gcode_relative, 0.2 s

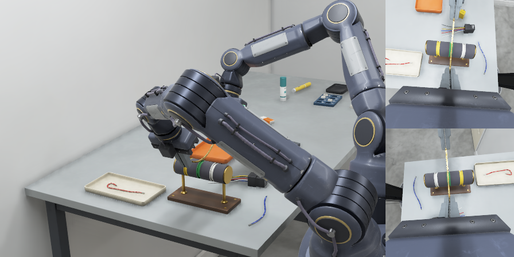R 510 -231 1002, 5 53 -85, 100 -9 0, 2. L 525 -67 1000, -5 -53 -85, -100 9 0, 2. Base. Camera -175 1271 1654, 42 -84 -35, -90 -44 -4

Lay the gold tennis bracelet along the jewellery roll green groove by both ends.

T1 G91 G1 X-0.3 Y-1.6 Z-10.8 A0.0 B0.0 C-0.3 S0.0
T2 G91 G1 X0.5 Y-1.1 Z-10.6 A0.0 B0.0 C-0.3 S0.0
